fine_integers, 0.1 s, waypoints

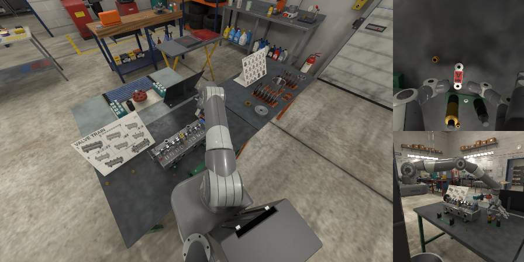R 725 -290 54, 0 0 -100, 37 -93 0, 33, tips 0 -30 158, 30 125 157, 0 27 160, -30 125 157. Base. Head -26 55. Camera 5 125 958, 52 -25 -82, -44 -90 0
72507,-28991,5426,30841,5921,15,3338,0,-2954,15826,3034,12468,15699,0,2714,16014,-3034,12472,15696,0,0,0,-4586,9573

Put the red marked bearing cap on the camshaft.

72507,-28991,2926,30854,5971,-3,3293,0,-2909,15762,3034,12465,15711,0,2665,16021,-3034,12468,15708,1,0,4,-4413,9647
